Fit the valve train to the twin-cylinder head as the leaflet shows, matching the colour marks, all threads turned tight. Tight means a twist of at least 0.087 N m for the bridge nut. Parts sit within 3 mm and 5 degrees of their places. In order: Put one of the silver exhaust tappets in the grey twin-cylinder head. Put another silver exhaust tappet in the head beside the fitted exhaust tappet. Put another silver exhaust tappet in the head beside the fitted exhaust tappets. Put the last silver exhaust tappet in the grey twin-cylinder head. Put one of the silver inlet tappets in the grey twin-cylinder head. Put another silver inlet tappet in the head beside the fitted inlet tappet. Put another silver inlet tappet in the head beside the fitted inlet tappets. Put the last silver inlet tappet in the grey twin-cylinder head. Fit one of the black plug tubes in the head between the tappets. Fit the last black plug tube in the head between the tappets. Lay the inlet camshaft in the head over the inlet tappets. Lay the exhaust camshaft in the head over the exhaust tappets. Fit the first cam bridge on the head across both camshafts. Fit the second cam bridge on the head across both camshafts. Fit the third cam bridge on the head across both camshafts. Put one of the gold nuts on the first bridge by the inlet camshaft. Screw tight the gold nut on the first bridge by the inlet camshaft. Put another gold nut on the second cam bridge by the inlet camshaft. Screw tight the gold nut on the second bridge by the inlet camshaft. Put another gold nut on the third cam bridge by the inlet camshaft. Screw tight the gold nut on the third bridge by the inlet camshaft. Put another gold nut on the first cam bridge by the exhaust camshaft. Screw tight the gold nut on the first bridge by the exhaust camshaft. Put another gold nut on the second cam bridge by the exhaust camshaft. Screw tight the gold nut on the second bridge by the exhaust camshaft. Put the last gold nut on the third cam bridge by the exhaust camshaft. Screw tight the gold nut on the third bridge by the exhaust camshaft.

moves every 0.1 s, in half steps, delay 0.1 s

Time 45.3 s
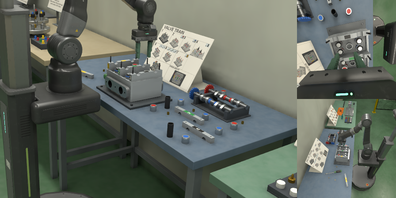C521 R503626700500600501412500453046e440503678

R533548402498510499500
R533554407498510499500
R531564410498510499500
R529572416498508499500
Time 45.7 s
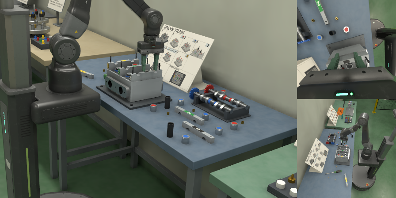C521 R511635679500600501408500461046e451506675

R523578432498506499500
R516580451498506499500
R508564474
R501540491
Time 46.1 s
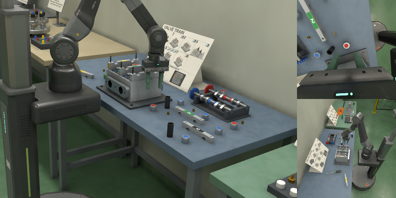C521 R516651664500600501406500466046e469513672

R497520498
hold
hold
R499500502
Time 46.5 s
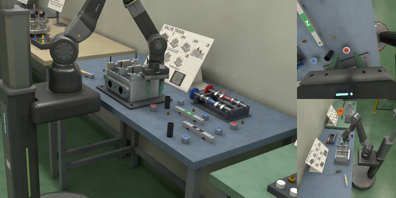C521 R516657662500600500406500466046e474517672

hold
hold
R497508501
R497518501
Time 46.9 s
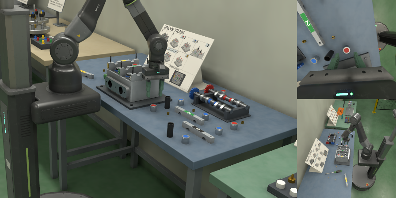C521 R516658662500600500406500466046e475517673

R499534502
R498544503499500502500
R498542503
R497534501
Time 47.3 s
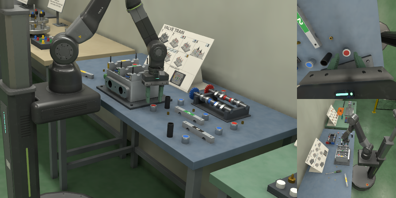C521 R516667663499600500406499466046e483522674

R498526499
R498520499
hold
R497502501
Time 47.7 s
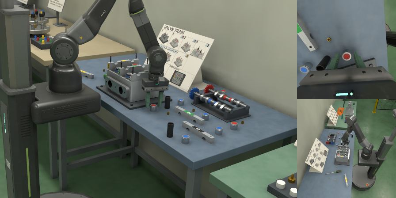C521 R516671663499600500406499466046e487525675

hold
R497498501501500498460
R497498501500500500460
R497498501500500500460
R497498501500500500467
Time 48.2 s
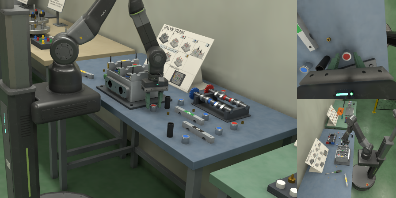C521 R516671663500600500406500466034e487526675

hold
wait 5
R499484502
R499466502
R496440502
